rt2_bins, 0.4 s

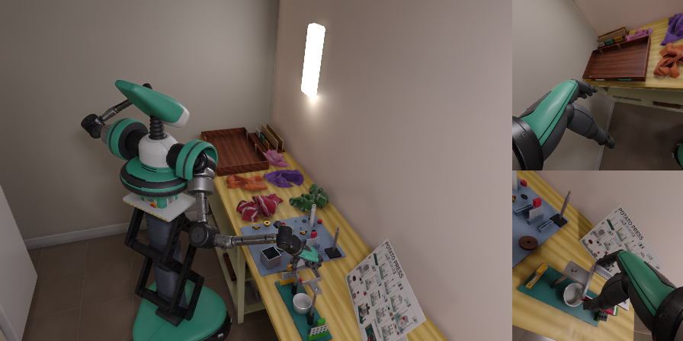R -25 -732 1041, 0 -2 -100, 76 -64 1, 78, tips 14 1 126, 23 95 127, 6 93 125, -10 43 56, -22 42 50. L 394 314 1250, 0 0 -100, -100 0 0, 96, tips 15 12 123, 21 -106 124, 4 -106 125, -13 -107 122, -28 -104 102. Base. Camera -960 -1010 2044, 75 41 -52, 50 -86 4

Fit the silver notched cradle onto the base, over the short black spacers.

0 128 128 122 128 128 128 88 128 128 128 128 128 128 128 128 128 128 128 128 128 128 128 128 128 128 128 128 128 0 128 128 128 128 128 128 128 128 128 128 128 128 128 128 128 128 128 128
